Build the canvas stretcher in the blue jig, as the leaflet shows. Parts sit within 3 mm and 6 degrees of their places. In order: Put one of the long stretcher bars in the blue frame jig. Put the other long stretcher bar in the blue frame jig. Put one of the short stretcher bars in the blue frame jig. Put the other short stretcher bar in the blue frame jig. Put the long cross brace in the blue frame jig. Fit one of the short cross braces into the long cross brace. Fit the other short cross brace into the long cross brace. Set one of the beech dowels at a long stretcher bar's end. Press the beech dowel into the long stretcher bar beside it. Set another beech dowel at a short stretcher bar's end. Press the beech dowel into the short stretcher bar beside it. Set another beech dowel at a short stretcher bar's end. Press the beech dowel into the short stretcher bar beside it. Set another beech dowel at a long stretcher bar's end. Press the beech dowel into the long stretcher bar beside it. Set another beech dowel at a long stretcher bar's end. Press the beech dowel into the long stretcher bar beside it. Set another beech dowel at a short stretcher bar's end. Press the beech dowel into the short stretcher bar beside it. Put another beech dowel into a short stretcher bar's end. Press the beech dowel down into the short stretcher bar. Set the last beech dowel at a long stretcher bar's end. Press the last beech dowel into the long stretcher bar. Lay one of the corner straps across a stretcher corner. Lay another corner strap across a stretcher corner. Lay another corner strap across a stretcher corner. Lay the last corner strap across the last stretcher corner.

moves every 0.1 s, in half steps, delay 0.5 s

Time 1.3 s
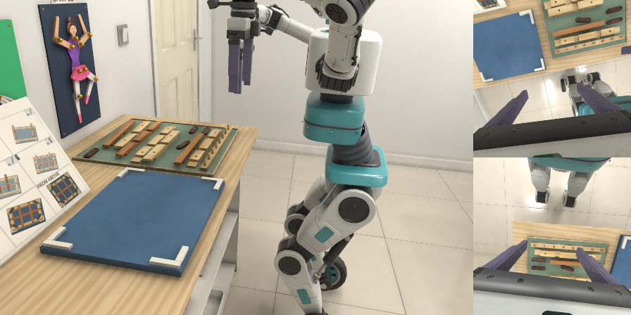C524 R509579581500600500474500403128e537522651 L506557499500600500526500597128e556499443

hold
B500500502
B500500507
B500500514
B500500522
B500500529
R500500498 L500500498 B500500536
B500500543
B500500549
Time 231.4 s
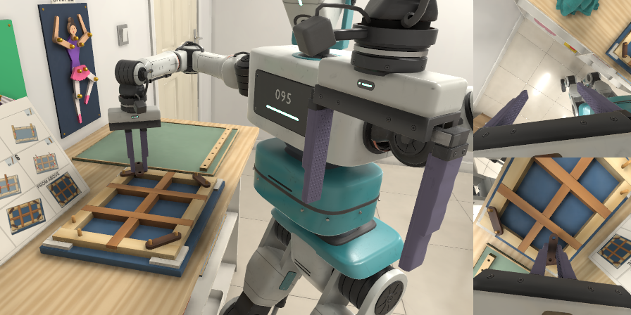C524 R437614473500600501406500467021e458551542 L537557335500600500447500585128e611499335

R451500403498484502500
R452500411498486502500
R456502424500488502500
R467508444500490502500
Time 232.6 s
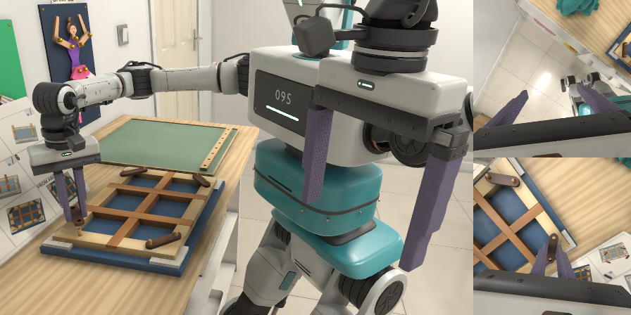C524 R416616422500600500417500444021e437555494 L537557335500600500447500585128e611499335

R501510494500494500500
R500508498
R500510500
R500512500
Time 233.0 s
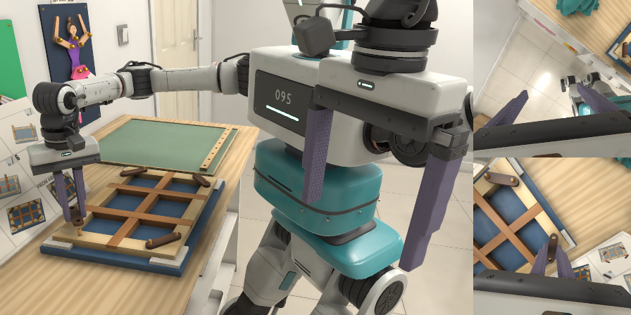C524 R416616422500600500417500444021e437555494 L537557335500600500447500585128e611499335

R500508500
hold
hold
R500508500
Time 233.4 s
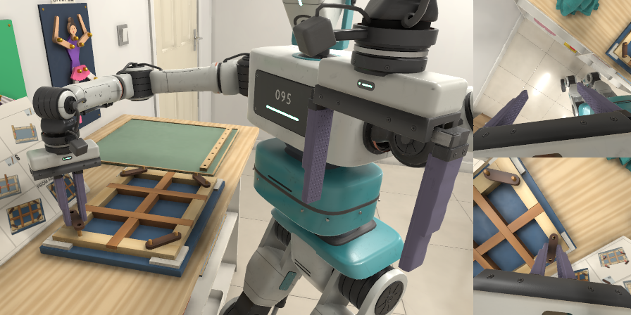C524 R416618421500600500420500440021e437557494 L537557335500600500447500585128e611499335

R500516500
R500516500
R500510500
hold
R500502500
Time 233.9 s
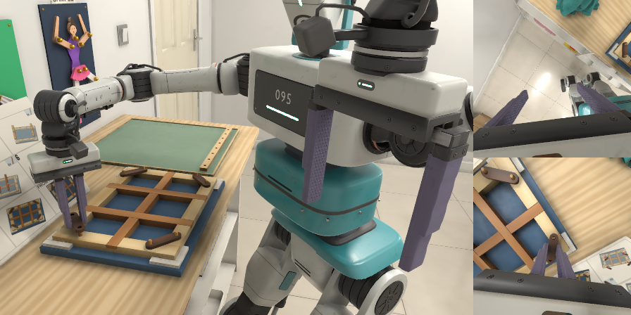C524 R417620421500600500420500440021e438557494 L537557335500600500447500585128e611499335

hold
hold
R500500500500500500515
hold
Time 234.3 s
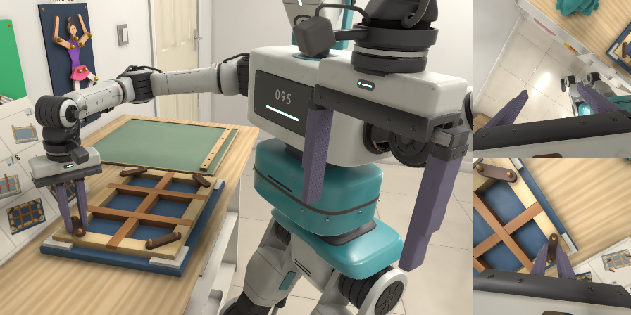C524 R417622421500600500420500440021e438558494 L537557335500600500447500585128e611499335

hold
hold
hold
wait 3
R500482500
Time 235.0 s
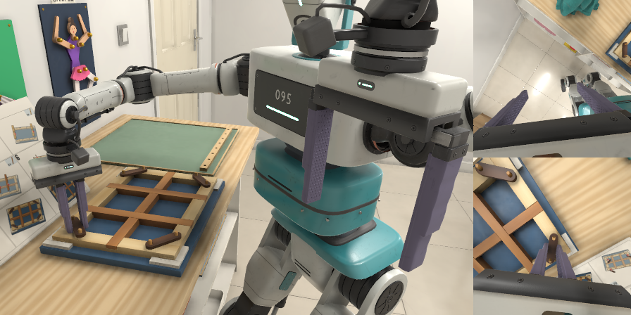C524 R417623421500600500420500440021e438558494 L537557335500600500447500585128e611499335

R502462500
R506440499
R517426497
R542426491
R567438485
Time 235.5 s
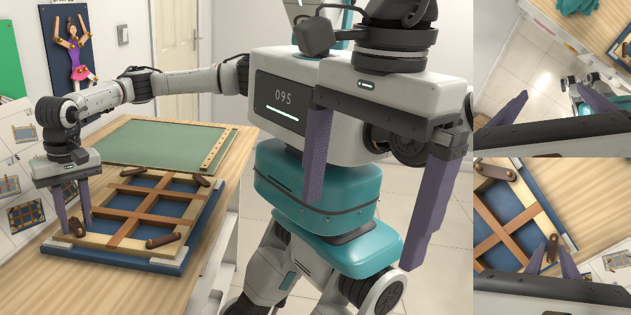C524 R417621421500600500420500440036e438558494 L537557335500600500447500585128e611499335

R584454480
R593468477e497474479
R595474477e500464478
R595474477
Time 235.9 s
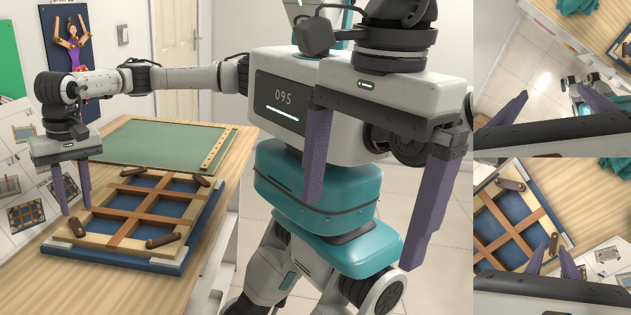C524 R419609421500600499420500441036e437553494 L537557335500600500447500585128e611499335

R597474478e502468466
R595474477e504456462
R586476480
R576478482
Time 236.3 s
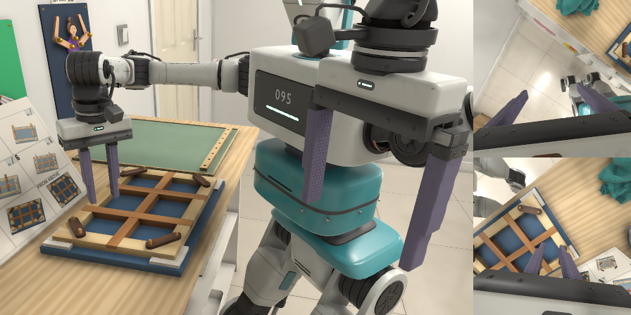C524 R441598416499600500420499440036e437546490 L537557335500600500447500585128e611499335

R557484487
R540490490
R521494495
hold
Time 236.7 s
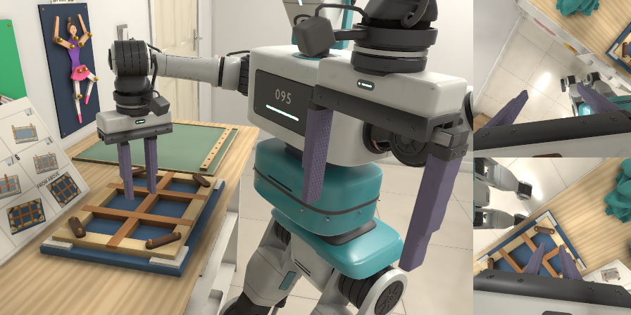C524 R459593412499600500420499440036e437540484 L537557335500600500447500585128e611499335

hold
hold
hold
hold
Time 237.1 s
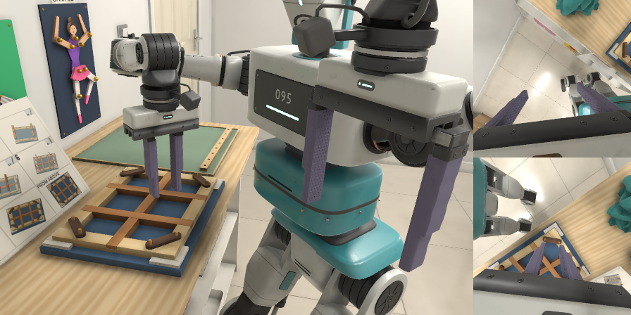C524 R471590409500600500420500440036e439537476 L537557335500600500447500585128e611499335

hold
hold
hold
hold
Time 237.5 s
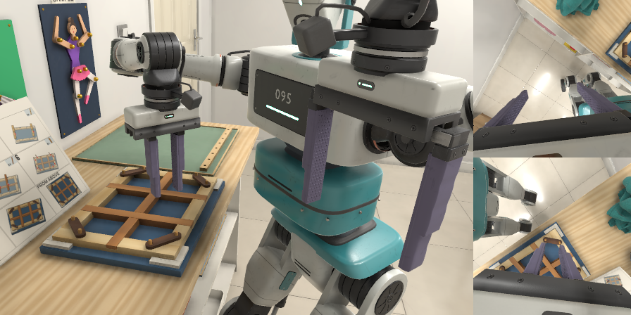C524 R471590409500600500420500440036e438537476 L537557335500600500447500585128e611499335

hold
hold
hold
hold
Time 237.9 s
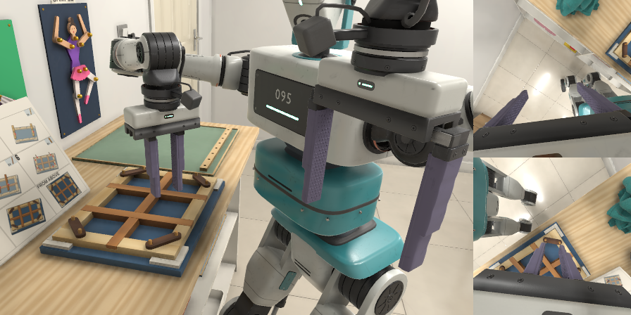C524 R470590409500600500420500440036e438537476 L537557335500600500447500585128e611499335

hold
hold
hold
hold
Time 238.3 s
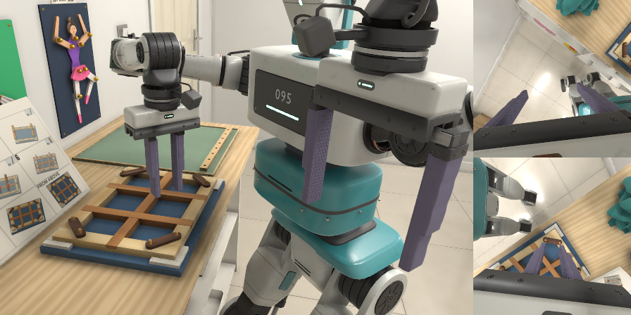C524 R470590409500600500420500440036e438537476 L537557335500600500447500585128e611499335

done
